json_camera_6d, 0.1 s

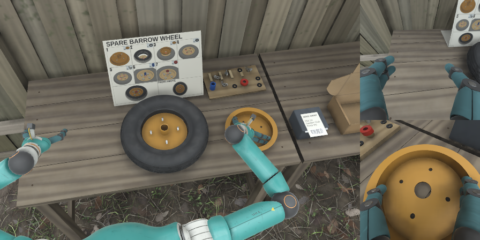R 305 37 1436, 44 -7 90, 76 55 -33, 126, tips 0 -78 142, 12 88 140, -12 89 140. L -488 44 1213, -4 -36 93, 100 -2 4, 105, tips 0 62 145, 12 -60 147, -12 -60 147. Base. Camera 1246, 1 -55 -84
{"right": {"position": [0.305, 0.037, 1.436], "rotation": [0.474, -0.829, -0.296, 0.763, 0.555, -0.332], "gripper": 0.126, "thumb": [0.000, -0.078, 0.142], "index": [0.012, 0.088, 0.140], "middle": [-0.012, 0.089, 0.140]}, "left": {"position": [-0.488, 0.044, 1.213], "rotation": [-0.005, -0.931, -0.365, 0.999, -0.020, 0.037], "gripper": 0.105, "thumb": [0.000, 0.062, 0.145], "index": [0.012, -0.060, 0.147], "middle": [-0.012, -0.060, 0.147]}, "base": [0.000, 0.000, 0.000]}

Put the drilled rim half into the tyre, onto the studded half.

{"right": {"position": [0.305, 0.025, 1.418], "rotation": [0.468, -0.834, -0.292, 0.763, 0.548, -0.342], "gripper": 0.126, "thumb": [0.000, -0.106, 0.123], "index": [0.012, 0.111, 0.121], "middle": [-0.012, 0.111, 0.121]}, "left": {"position": [-0.488, 0.044, 1.214], "rotation": [-0.005, -0.931, -0.365, 0.999, -0.020, 0.037], "gripper": 0.105, "thumb": [0.000, 0.062, 0.145], "index": [0.012, -0.061, 0.147], "middle": [-0.012, -0.060, 0.147]}, "base": [0.000, 0.000, 0.000]}
